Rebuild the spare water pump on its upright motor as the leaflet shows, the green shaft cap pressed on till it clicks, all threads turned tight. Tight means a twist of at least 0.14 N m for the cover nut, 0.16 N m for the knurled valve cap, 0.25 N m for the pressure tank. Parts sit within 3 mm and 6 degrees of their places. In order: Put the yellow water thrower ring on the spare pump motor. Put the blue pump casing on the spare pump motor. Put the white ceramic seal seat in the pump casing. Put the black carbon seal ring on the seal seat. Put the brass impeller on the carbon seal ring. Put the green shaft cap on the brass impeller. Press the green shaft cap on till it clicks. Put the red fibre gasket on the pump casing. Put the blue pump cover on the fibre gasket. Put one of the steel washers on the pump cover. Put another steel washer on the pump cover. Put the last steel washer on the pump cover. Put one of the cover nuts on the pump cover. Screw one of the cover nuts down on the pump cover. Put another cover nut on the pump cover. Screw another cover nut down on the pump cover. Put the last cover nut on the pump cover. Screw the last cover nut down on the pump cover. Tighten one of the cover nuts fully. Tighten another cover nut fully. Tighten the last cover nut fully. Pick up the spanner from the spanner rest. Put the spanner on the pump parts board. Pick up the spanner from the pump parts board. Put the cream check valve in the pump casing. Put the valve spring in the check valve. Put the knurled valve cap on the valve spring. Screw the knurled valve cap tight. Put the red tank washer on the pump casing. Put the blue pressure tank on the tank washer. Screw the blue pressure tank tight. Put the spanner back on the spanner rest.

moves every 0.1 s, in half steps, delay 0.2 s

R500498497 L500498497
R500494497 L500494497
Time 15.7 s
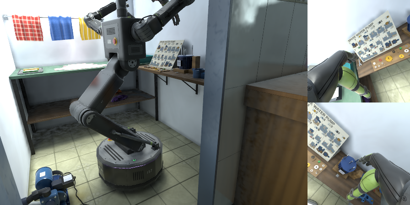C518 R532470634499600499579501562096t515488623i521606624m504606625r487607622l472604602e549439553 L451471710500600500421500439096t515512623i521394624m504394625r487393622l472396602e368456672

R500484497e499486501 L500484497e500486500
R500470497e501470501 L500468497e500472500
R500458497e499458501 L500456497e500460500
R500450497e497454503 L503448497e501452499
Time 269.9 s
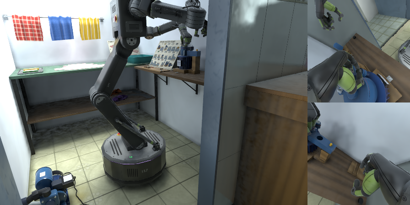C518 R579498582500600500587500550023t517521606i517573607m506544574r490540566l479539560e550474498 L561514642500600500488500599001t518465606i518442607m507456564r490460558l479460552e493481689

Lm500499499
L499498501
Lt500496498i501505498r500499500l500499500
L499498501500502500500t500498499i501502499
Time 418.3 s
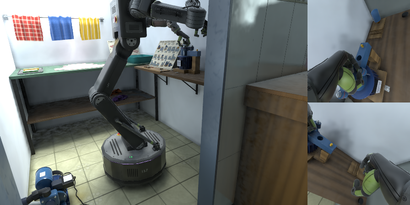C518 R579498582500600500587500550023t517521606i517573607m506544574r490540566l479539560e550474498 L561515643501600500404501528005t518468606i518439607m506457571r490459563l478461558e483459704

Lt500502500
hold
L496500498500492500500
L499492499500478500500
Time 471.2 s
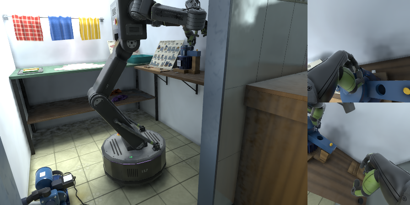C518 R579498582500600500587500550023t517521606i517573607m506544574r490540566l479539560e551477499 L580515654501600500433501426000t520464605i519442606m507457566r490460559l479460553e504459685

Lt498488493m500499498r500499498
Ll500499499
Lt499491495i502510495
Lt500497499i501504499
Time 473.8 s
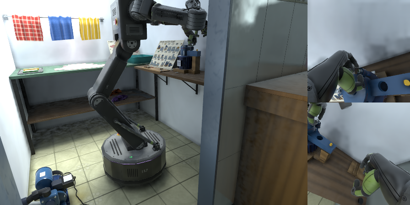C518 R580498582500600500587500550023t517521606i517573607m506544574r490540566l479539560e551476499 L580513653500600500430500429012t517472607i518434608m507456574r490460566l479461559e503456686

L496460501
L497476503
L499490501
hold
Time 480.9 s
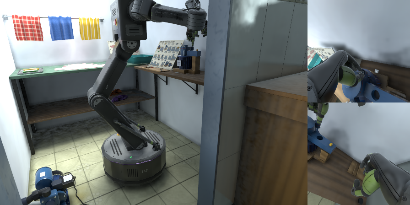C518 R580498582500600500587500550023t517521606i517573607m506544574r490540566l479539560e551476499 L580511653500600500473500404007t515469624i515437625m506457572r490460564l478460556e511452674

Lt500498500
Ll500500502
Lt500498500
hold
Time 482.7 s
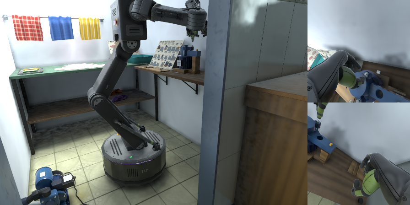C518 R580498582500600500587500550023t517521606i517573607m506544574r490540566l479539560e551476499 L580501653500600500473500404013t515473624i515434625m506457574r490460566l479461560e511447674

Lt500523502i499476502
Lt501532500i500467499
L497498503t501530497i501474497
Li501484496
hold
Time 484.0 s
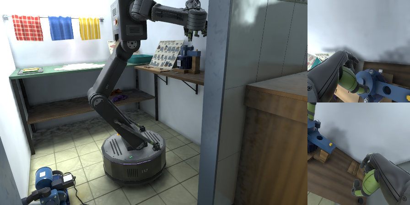C518 R580498582500600500587500550023t517521606i517573607m506544574r490540566l479539560e551476499 L572500656501600500457500410050t516499624i515410625m506457574r490460566l479461560e501444687

L422494524500534500500t500490486i501509492
L421496525500534500500t501488492i501510499
L421496525499534501500t501490497i501511500
L421496525499532501500t501489499i500505500
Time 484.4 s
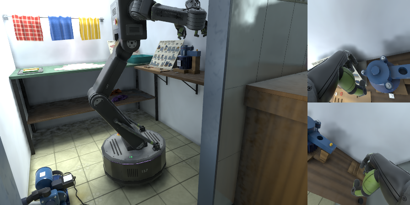C518 R579498582500600500587500550023t517521606i517573607m506544574r490540566l479539560e551476499 L555499662501600500436501424028t516484608i516425608m506457574r490460566l479461560e485444702

L422496524500532500500t500497499i500501499e406500541
L428496521500530500500t500498499i501505498m500500498r500500498l500500498e407504535
L442496517499524501500t500501500i500502500m500499500r499500500l500500499
L460498512500516503500t500498501l500500501
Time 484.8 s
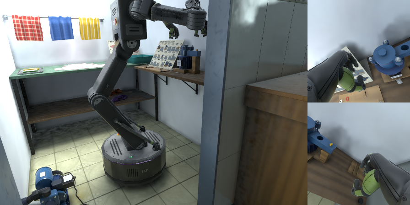C518 R579498582500600500587500550023t517521606i517573607m506544574r490540566l479539560e551476499 L539499667501600500419501441014t517474606i517432607m506457574r490460566l479461560e464445711

L480498505501508501500t500497500i500503500m500500501r500500501l500500501
L493498501500502500500t501491497i502508497m500500498r500499498l500499498
L499498499t500499499i500502499m500500501r500499500l500500499
Lt500501501i499497501r500500501l500500501
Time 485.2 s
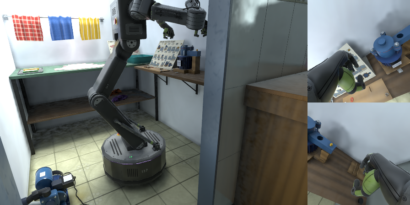C518 R579498582500600500587500550023t517521606i517573607m506544574r490540566l479539560e551476499 L532498669500600500413500450011t517472606i518436607m506457574r490460566l479461560e457447713

Ll500500501
hold
hold
L497498497l501500500
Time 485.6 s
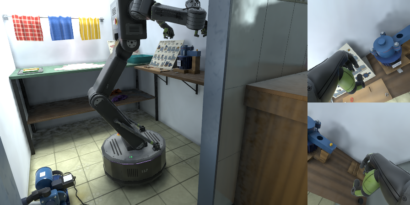C518 R579498582500600500587500550023t517521606i517573607m506544574r490540566l479539560e551476499 L532498669500600500414500450011t517471607i517435608m506456574r490460566l478461559e457447713

hold
L499498499
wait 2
B499503499
B497510494
B493521486
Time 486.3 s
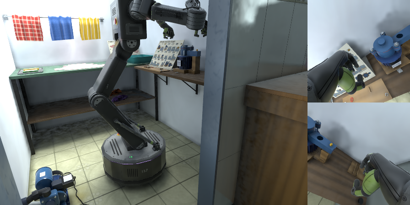C518 R579498582500600500587500550023t517521606i517573607m506544574r490540566l479539560e550476499 L532498669500600500413500450011t517472607i517435608m506456574r490460566l479461559e457447714

B489533478
L491498508 B485543472
B483551467
B482557463
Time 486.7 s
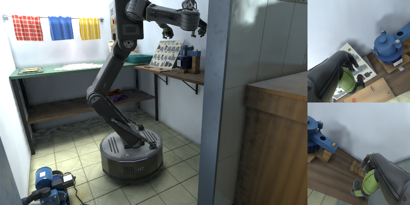C518 R571498585500600500590500544023t517521606i517573607m506544574r490540566l479539560e537476504 L528498674500600500411500455011t517472607i517435608m506456574r490460566l479461559e455447724

B481560460
B481560460
B481559461
B482555464
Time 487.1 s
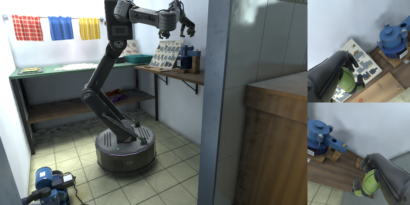C518 R553498593500600500594500534023t517521606i517573607m506544574r490540566l479539560e511476515 L522498686500600500406500466011t517472607i517435608m506456574r490460566l479461559e456447743

B484548468
B487540474
B490530480
B493519487
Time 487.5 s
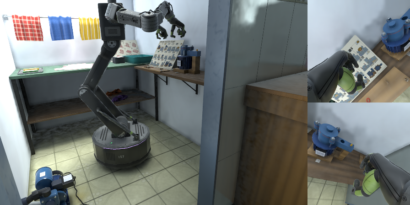C518 R540498601500600499597500525023t517521606i517573607m506544574r490540566l479539560e490476527 L517498697500600499403500475011t517472607i517435608m506456574r490460566l479461559e458447759

B497508494
hold
hold
hold
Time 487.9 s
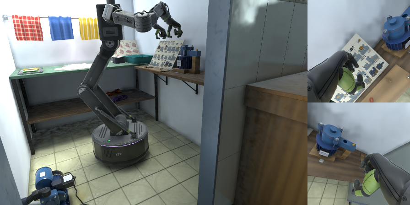C518 R537498602500600500598500522023t517521606i517573607m506544574r490540566l479539560e485476530 L517498699500600500403500477011t517472607i517435608m506456574r490460566l479461559e459447763

hold
hold
hold
hold
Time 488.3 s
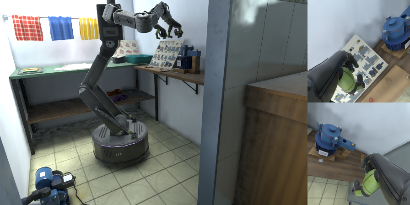C518 R537498602500600500598500522023t517521606i517573607m506544574r490540566l479539560e485476530 L517498699500600500403500477011t517472607i517435608m506456574r490460566l479461559e458447763

hold
hold
hold
L497500500
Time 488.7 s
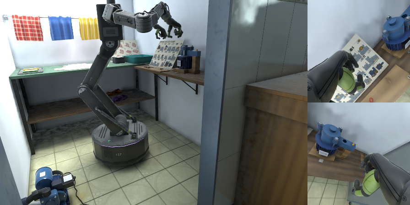C518 R537498602500600500598500522023t517521606i517573607m506544574r490540566l479539560e485476530 L517498699500600500403500477011t517472607i517435608m506456574r490460566l479461559e458447763

L497502500500502503500
L497504500500504506500e501512501
L497506500500506506500
L497508500501508507500e503520500
L496508501500508508500e500526503
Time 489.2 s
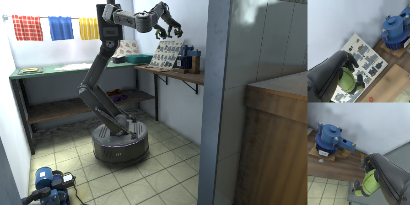C518 R537498602500600500598500522023t517521606i517573607m506544574r490540566l479539560e485476530 L517499699497600500402497479011t517472607i517435608m506456574r490460566l479461559e458448763

L496510501498510510500e500526500
L494512503499510511500e498526504
L494516503498512513500e500530503
L494516505498514513500e494530503
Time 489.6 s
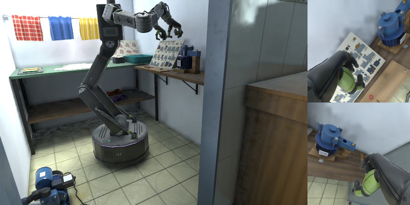C518 R537498602500600500598500522023t517521606i517573607m506544574r490540566l479539560e485476530 L516502699491600499401491486011t517472607i517435608m506456574r490460566l479461559e458454763

L493518507496516514500e493532504
L492518509495516515500e491536502
L491520511495516515500e488542505
L491520514494516514500e487540501
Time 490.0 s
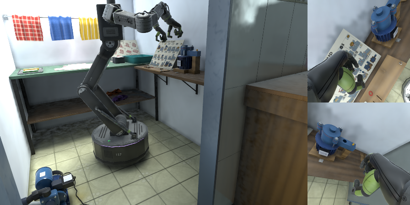C518 R537498602500600500598500522023t517521606i517573607m506544574r490540566l479539560e485476530 L515506700480598499402480497011t517472607i517435608m506456574r490460566l479461559e457461764

L488524516492518515500e481544503
L487522522491520514500e479538503
L486526526491520514500e473542506
L483524529488520513500e473540503
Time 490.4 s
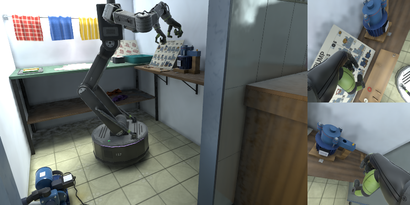C518 R537498602500600500598500522023t517521606i517573607m506544574r490540566l479539560e485476530 L513510703469595497405470510011t517472607i517435608m506456574r490460566l479461559e453469765

L481524533487520512500e469536504
L480524537487520509500e466534504
L478524541485520508500e464534502
L475526544484520506500e463530501
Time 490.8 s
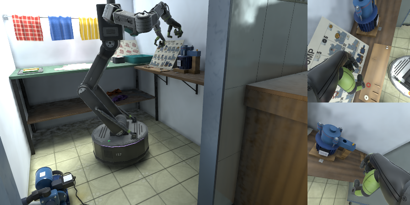C518 R537498602500600500598500522023t517521606i517573607m506544574r490540566l479539560e485476530 L509516710460591494411463527011t517472607i517435608m506456574r490460566l479461559e446477766

L472526547484520503500e460528501
L470524551486520502500e460524501
L469522555484518501500e456520502
L467520556485518498500e456516502
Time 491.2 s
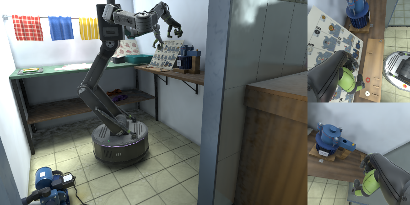C518 R537498602500600500598500522023t517521606i517573607m506544574r490540566l479539560e485476530 L504522720455589490418464544011t517472607i517435608m506456574r490460566l479461559e437483766

L466518558485518495500e456512502
L463516557486516494500e456508502
L461514562489514491500e456504502
L461512562491514490500e456500502
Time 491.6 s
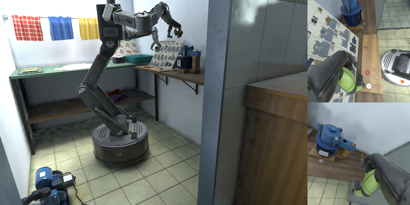C518 R537498602500600500598500522023t517521606i517573607m506544574r490540566l479539560e485476530 L497526732456588485424472558011t517472607i517435608m506456574r490460566l479461559e426485767

L460508560491514487500e459494502
L461504559492514485500
L461502559494514484500
L463498557497514484500e467486502
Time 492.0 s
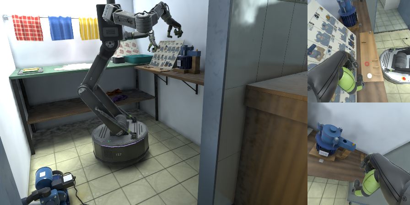C518 R537498602500600500598500522023t517521606i517573607m506544574r490540566l479539560e485476530 L489529746462591482428483567011t517472607i517435608m506456574r490460566l479461559e417485767

L464494556497512484500e469480504
L467490553498512483500e471478504
L469490549500512482500e473480503
L472488547502510482500e476478503
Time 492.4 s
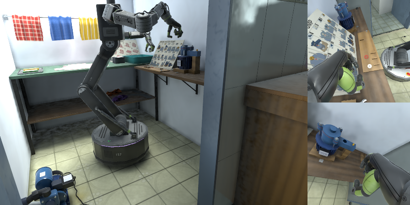C518 R537498602500600500598500522023t517521606i517573607m506544574r490540566l479539560e485476530 L482529759472594482433494574011t517472607i517435608m506456574r490460566l479461559e410482768

L473486545504510483500e477478502
L475484541504510483500e480478502
L478482536502510485500e483478502
L481482533504508486500e490480504
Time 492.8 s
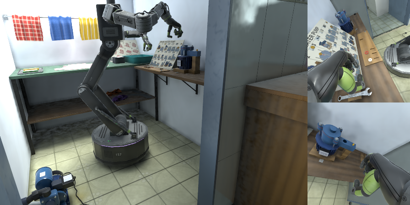C518 R537498602500600500598500522023t517521606i517573607m506544574r490540566l479539560e485476530 L477527770485598485439502579011t517472607i517435608m506456574r490460566l479461559e404478768

L484482530505508488500e487482501
L486482526505508488500e491482502
L489484523505508488500e494484503
L489486521503506489500e493486501
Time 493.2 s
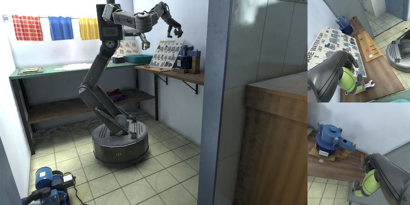C518 R537498602500600500598500522023t517521606i517573607m506544574r490540566l479539560e485476530 L474524777494599488444507583011t517472607i517435608m506456574r490460566l479461559e402474768

L491488516503506492500e496488501
L494488514505504493500e494490500
L495488510503504495500e497492500
L496492504502502496500e497496500
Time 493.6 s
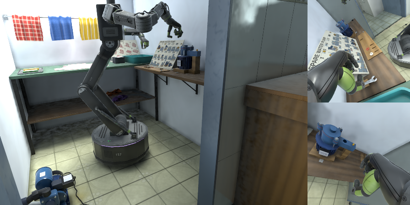C518 R537498602500600500598500522023t517521606i517573607m506544574r490540566l479539560e485476530 L472521782502600491449508585011t517472607i517435608m506456574r490460566l479461559e401471769

L497496503
hold
hold
hold
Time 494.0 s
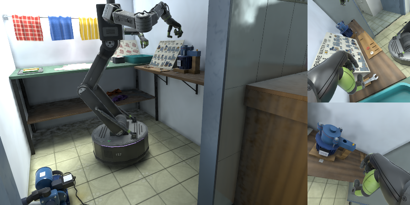C518 R537498602500600500598500522023t517521606i517573607m506544574r490540566l479539560e485476530 L472521784504600492450509586011t517472607i517435608m506456574r490460566l479461559e400471769

hold
L497496497
L499496496
L499496496
L499496496
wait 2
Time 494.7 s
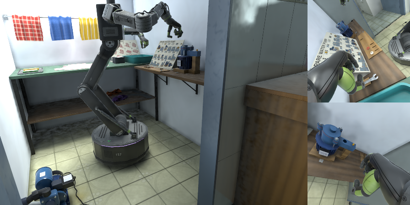C518 R537498602500600500598500522023t517521606i517573607m506544574r490540566l479539560e485476530 L472520783504600492450509586011t517472607i517435608m506456574r490460566l479461559e400471769

hold
R499508499e501510501 L499508499e500508500
R499524499e501526501 L499524499e500524500
R497538497e500540500 L497538497e500538500
R497544497e499544499 L497542497e500542500
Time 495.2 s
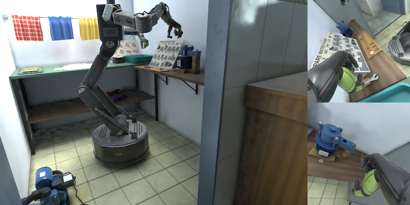C518 R537502602500600500598500522023t517521606i517573607m506544574r490540566l479539560e485478530 L472524783504600492450509586011t517472607i517435608m506456574r490460566l479461559e400473769

R497544497e500544500 L499542499e500542500
R499534499e503540500 L499532499e500542500
R499518499e504524502 L499516499e503528500
Le500510500
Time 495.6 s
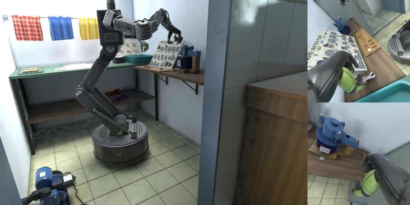C518 R537510602500600500598500522023t517521606i517573607m506544574r490540566l479539560e485487530 L471533783504600492450509586011t517472607i517435608m506456574r490460566l479461559e400482769

hold
hold
hold
hold
Le502520496
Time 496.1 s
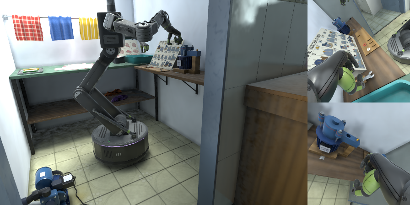C518 R537510602500600500598500522023t517521606i517573607m506544574r490540566l479539560e485488530 L472533783504600492450509586011t517472607i517435608m506456574r490460566l479461559e400483769

Le502530493
Le505532493
Le506534492
Le509536492
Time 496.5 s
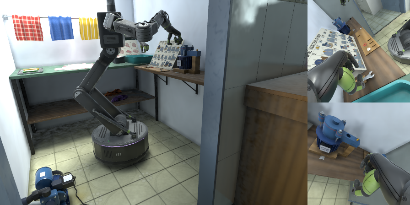C518 R537510602500600500598500522023t517521606i517573607m506544574r490540566l479539560e485488530 L472533783504600492450509586011t517472607i517435608m506456574r490460566l479461559e401488768

Le512534492
L501498501e514526495
L516500512
L531502523503500500500
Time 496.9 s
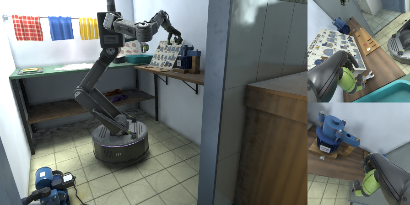C518 R537510602500600500598500522023t517521606i517573607m506544574r490540566l479539560e485488530 L472533783504600492450509586011t517472607i517435608m506456574r490460566l479461559e403495766

L542502529506502500500
L545502529
L540502526503500500500
L531502523503498500500e541468509
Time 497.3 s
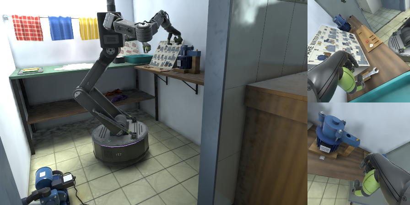C518 R537510602500600500598500522023t517521606i517573607m506544574r490540566l479539560e485488530 L481534790503600494451507587011t517472607i517435608m506456574r490460566l479461559e412487770

L527504521
R497498497 L526504520e541500498
L526504517e543514494
L529506517
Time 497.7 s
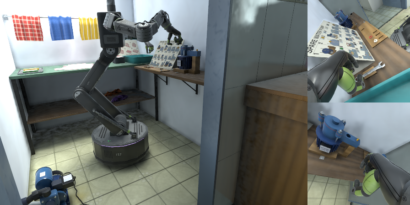C518 R537510602500600500598500522023t517521606i517573607m506544574r490540566l479539560e485488530 L487535794503600495450506586011t517472607i517435608m506456574r490460566l479461559e422483771

L536506519
L539506519
L536506516
L525502510
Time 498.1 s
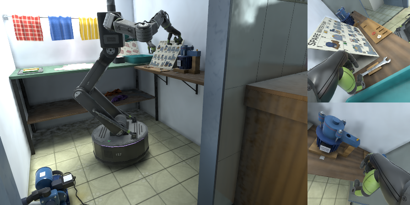C518 R537510602500600500598500522023t517521606i517573607m506544574r490540566l479539560e485488530 L495537799503600495450506587011t517472607i517435608m506456574r490460566l479461559e436488769

L511498503
hold
hold
hold
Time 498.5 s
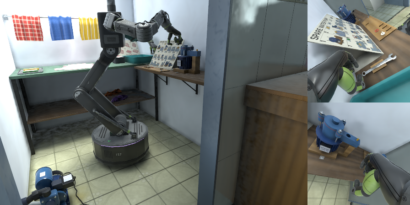C518 R537510602500600500598500522023t517521606i517573607m506544574r490540566l479539560e485488530 L498538800503600495451506587011t517472607i517435608m506456574r490460566l479461559e444487767

L503508495500498500500
L505522490
L505528488
L505526488501500499500
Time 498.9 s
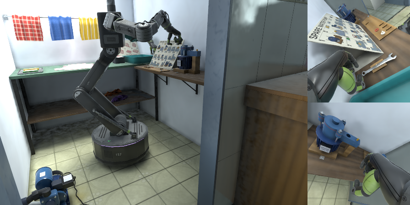C518 R537510602500600500598500522023t517521606i517573607m506544574r490540566l479539560e485488530 L499541800503600495450506586011t517472607i517435608m506456574r490460566l479461559e444488767

L505524485
L505524485
L504528483
L502532485
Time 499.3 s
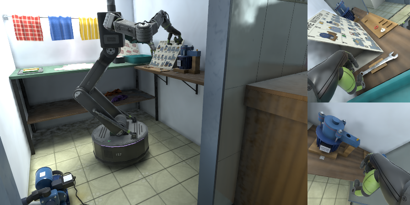C518 R537510602500600500598500522023t517521606i517573607m506544574r490540566l479539560e485488530 L500547797503600496450505586011t517472607i517435608m506456574r490460566l479461559e443492766

L497534484
L494532484
L487530482501500501500
L483528481
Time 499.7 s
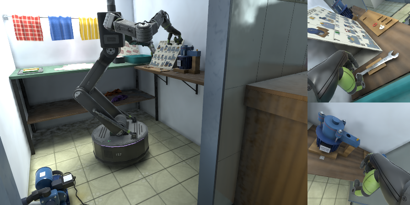C518 R537510602500600500598500522023t517521606i517573607m506544574r490540566l479539560e485488530 L500554794503600495450505586011t517472607i517435608m506456574r490460566l479461559e441496765

L478526482
L480522483
L488512489
hold
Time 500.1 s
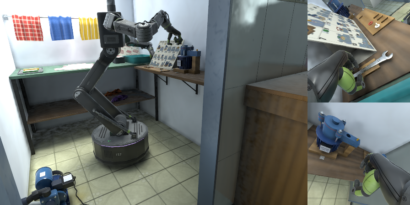C518 R537510602500600500598500522023t517521606i517573607m506544574r490540566l479539560e485488530 L496561790502600496450505586011t517472607i517435608m506456574r490460566l479461559e434499765

hold
L499504493503500500500t500501500i500499500
L498512489504502502500
L498514489i500499500
